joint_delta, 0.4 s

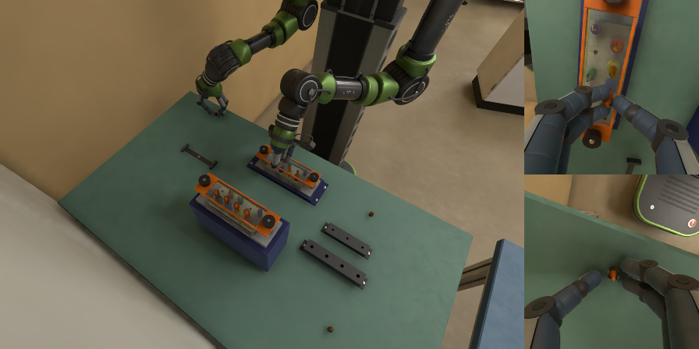R joints 11 -27 120 -34 -71 -120, 316 -324 20, 0 0 -100, -41 91 0, 21, tips 0 -19 145, 12 18 146, -12 18 147. L joints -35 -6 117 -23 -80 -144, 416 34 98, -3 -1 -100, 100 6 -3, 2, tips 0 9 145, 12 -10 146, -12 -8 146. Torso joints 731. Base. Camera 825 255 763, -43 -31 -85, -56 83 -2

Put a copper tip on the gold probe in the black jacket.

R501500500500501499498t500502500i500498500m500497500 L501500501500500499498t500496499i500504499m500503499 B500500500
